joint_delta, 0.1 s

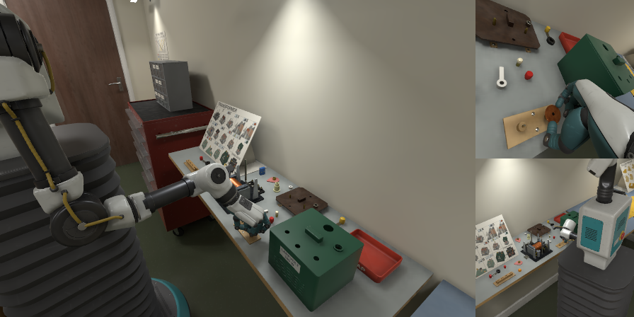R joints -3 12 91 -20 -68 62, 402 -389 824, 1 0 -100, 57 -82 0, 16, tips 17 25 106, 17 68 108, 6 44 66, -10 40 59, -21 40 54. Torso joints 455. Base. Camera 46 -756 1333, 58 68 -44, 76 -65 -3

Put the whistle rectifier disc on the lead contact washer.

R501502512505487495485t500502499i501496499m500500499r500500500l500501498 B500500500
